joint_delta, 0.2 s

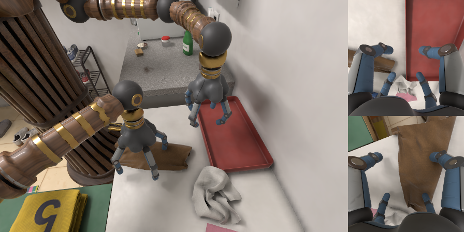R joints 49 81 -95 118 76 -97 15, 596 -211 864, 2 -13 -99, 59 80 -10, 165, tips 0 -92 179, 92 0 179, 0 92 179, -92 0 179. L joints 15 89 -86 74 87 -94 -52, 781 -8 959, 0 0 -100, 34 94 0, 100, tips 0 60 179, 59 0 179, 0 -59 179, -60 0 179. Torso joints 252. Base. Camera 834 -444 1419, -26 62 -74, 94 33 -5

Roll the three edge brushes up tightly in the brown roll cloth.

R490499500500498496510501t500500500i499501500m500500500r500500500 L500500500500500500500499t500500500i500500500m500500500r500500500 B500500500
